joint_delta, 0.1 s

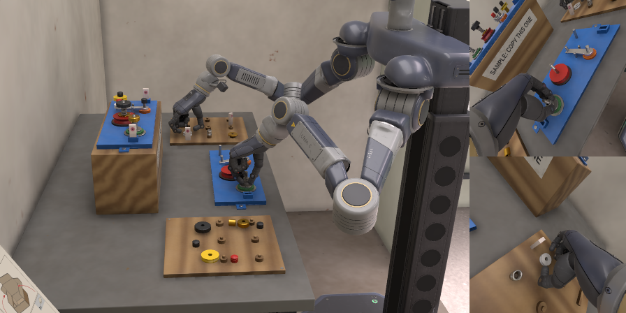R joints 53 55 -55 84 54 -77 -9, 577 -300 7, 0 0 -100, 94 34 0, 23, tips 16 20 106, 16 73 107, 6 43 75, -10 40 66, -22 39 60. L joints 50 63 -80 122 50 -81 33, 427 96 31, 0 0 -100, -86 50 0, 7, tips 15 -35 124, 24 -56 126, 7 -58 125, -10 -43 56, -22 -42 51. Torso joints 491. Base. Camera 588 1461 693, -9 -91 -40, -100 9 2

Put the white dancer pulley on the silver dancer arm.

R508486485496495520493501t500500500i500500500m500500500r500501499l500500500 L502497496500496503499493t501487496i498506498m499507497r500500500l501501501 T502 B500500500
